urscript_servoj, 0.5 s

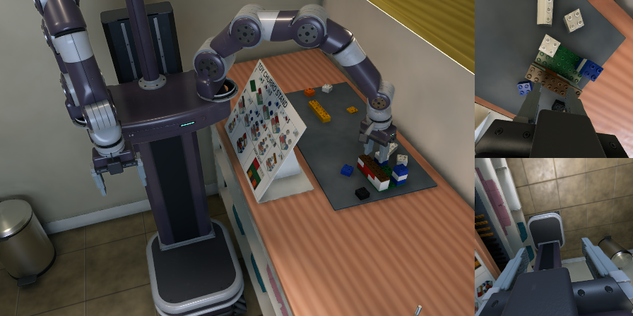R joints -11 3 25 125 0 27 11, 323 -134 224, 0 0 -100, 0 -100 0, 94. L joints 56 46 27 66 -8 36 62, 324 615 110, -2 11 -99, 92 38 3, 43. Torso joints 827. Base. Camera 1152 -14 975, -73 17 -66, 27 96 -6
servoj([-0.1997, 0.0542, 0.4349, 2.1822, -0.0006, 0.4720, 0.2001]) # right
rq_move(0) # right
servoj([0.9823, 0.8012, 0.4723, 1.1509, -0.1311, 0.6337, 1.0840]) # left
rq_move(138) # left
set_torso([0.827])
set_base([0.000, 0.000, 0.0000])

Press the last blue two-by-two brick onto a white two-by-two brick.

servoj([-0.2006, 0.0546, 0.4348, 2.1816, 0.0000, 0.4718, 0.2006]) # right
servoj([1.0320, 0.7093, 0.6084, 1.3307, -0.0012, 0.4839, 1.2325]) # left
